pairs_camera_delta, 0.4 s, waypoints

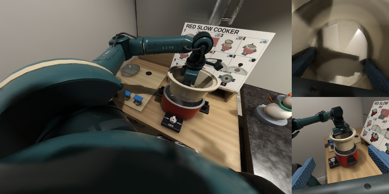R 485 26 192, -75 -36 55, 65 -57 51, 110. L 204 -41 485, 6 68 73, -47 66 -58, 103. Base. Head 50 49. Camera 503, 0 -66 -75

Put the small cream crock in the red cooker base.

R: position x=-1 y=+0 z=-1 | L: position x=+0 y=-2 z=-3 rotation rx=+0.0 ry=+0.0 rz=-0.1 grip=+7 | base forward=+0 left=+0 turn_left=+0.0
